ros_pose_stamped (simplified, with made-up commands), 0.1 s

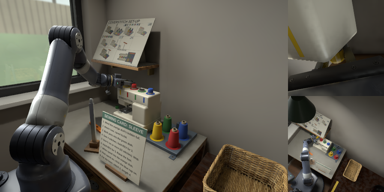R 650 181 259, 87 -46 -15, 47 88 0, 36. Base. Camera -62 -491 520, 74 59 -33, 64 -77 4
pose: {position: {x: 0.6497, y: 0.1809, z: 0.2592}, orientation: {x: 0.182, y: 0.737, z: -0.159, w: 0.632}}
gripper: {position: 0.0361}
base: {forward: 0.0000, left: 0.0000, turn_left: 0.000}

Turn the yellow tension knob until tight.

pose: {position: {x: 0.6560, y: 0.1840, z: 0.2594}, orientation: {x: 0.183, y: 0.736, z: -0.160, w: 0.631}}
gripper: {position: 0.0351}
base: {forward: 0.0000, left: -0.0002, turn_left: -0.001}
